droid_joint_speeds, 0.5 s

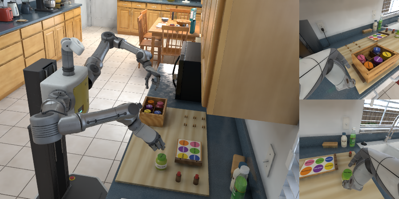R joints 85 92 -74 116 -110 57 -81, 607 -300 135, 28 42 -86, 83 -55 0, 31, tips 13 18 134, 16 83 135, 7 47 80, -11 44 71. L joints 55 112 -59 119 -56 37 -168, 480 326 139, -7 -41 -91, -99 17 0, 24, tips 14 -23 134, 16 -79 136, 7 -47 80, -11 -43 72. Torso joints 646. Base. Camera 706 -1369 907, -12 89 -45, 98 16 6

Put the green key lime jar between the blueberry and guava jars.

[-0.03, 0.04, 0.00, -0.05, -0.04, 0.04, 0.06, 0.70, 0.000, 0.000, 0.000, 0.000, 0.000, 0.000, 0.000, 0.000, 0.000, 0.000, 0.000, 0.000, 0.00, 0.00, 0.00, 0.00, 0.00, 0.00, 0.00, 0.77, 0.000, 0.000, 0.000, 0.000, 0.000, 0.000, 0.000, 0.000, 0.000, 0.000, 0.000, 0.000, 0.000, 0.000, 0.000, 0.000]
